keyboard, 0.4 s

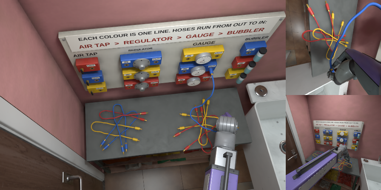R 417 1136 314, 74 66 -13, -41 60 68, 0, tips 17 35 122, 16 59 122, 7 33 70, -8 28 65, -17 31 56. Base. Camera 1277, 0 92 40, 100 0 0

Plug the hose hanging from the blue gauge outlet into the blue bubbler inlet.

> d3 r34 w18 k4 q13 l8 thumb -1 0 -1
